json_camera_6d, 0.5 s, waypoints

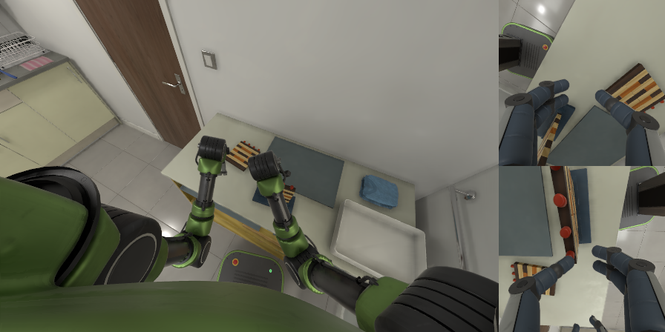R 68 60 700, 0 52 85, -36 80 -49, 24, tips 0 -19 143, 12 22 147, -12 22 147. L -122 5 767, 0 54 84, -5 -84 54, 35, tips 0 27 145, 12 -25 146, -12 -25 147. Base. Camera 836, 0 -55 -84
{"right": {"position": [0.068, 0.060, 0.700], "rotation": [0.935, 0.301, -0.190, -0.356, 0.797, -0.488], "gripper": 0.024, "thumb": [0.000, -0.019, 0.143], "index": [0.012, 0.022, 0.147], "middle": [-0.012, 0.022, 0.147]}, "left": {"position": [-0.122, 0.005, 0.767], "rotation": [-0.999, 0.044, -0.025, -0.050, -0.837, 0.544], "gripper": 0.035, "thumb": [0.000, 0.027, 0.145], "index": [0.012, -0.025, 0.146], "middle": [-0.012, -0.025, 0.147]}, "base": [0.000, 0.000, 0.000]}

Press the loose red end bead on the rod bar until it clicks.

{"right": {"position": [0.068, 0.056, 0.693], "rotation": [0.935, 0.295, -0.195, -0.354, 0.782, -0.513], "gripper": 0.034, "thumb": [0.000, -0.028, 0.148], "index": [0.012, 0.022, 0.146], "middle": [-0.012, 0.022, 0.147]}, "left": {"position": [-0.122, 0.003, 0.768], "rotation": [-0.999, 0.044, -0.025, -0.050, -0.837, 0.545], "gripper": 0.035, "thumb": [0.000, 0.027, 0.145], "index": [0.012, -0.026, 0.146], "middle": [-0.012, -0.026, 0.146]}, "base": [0.000, 0.000, 0.000]}
